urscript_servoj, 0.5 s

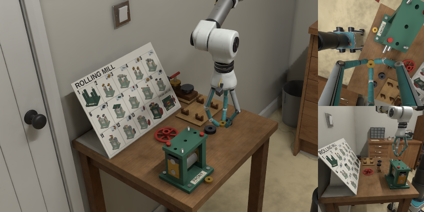R joints 88 36 -109 113 -100 73 -72, 384 -70 154, 0 -1 -100, 87 -49 0, 20, tips 0 -16 199, 14 8 199, -15 9 199. Torso joints 533. Base. Camera 198 1083 972, 28 -79 -54, -95 -30 -6
servoj([1.5367, 0.6201, -1.9008, 1.9645, -1.7383, 1.2717, -1.2511])
rq_move(225)
set_thumb([0.000, -0.016, 0.199])
set_index([0.014, 0.008, 0.199])
set_middle([-0.015, 0.009, 0.199])
set_torso([0.533])
set_base([0.000, 0.000, 0.0000])

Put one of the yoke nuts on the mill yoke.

servoj([1.5908, 0.3082, -1.8342, 1.6408, -1.5779, 1.3125, -2.4651])
rq_move(247)
set_thumb([0.000, -0.003, 0.195])
set_index([-0.002, -0.003, 0.193])
set_middle([0.001, -0.001, 0.192])
set_base([0.000, 0.000, 0.0003])
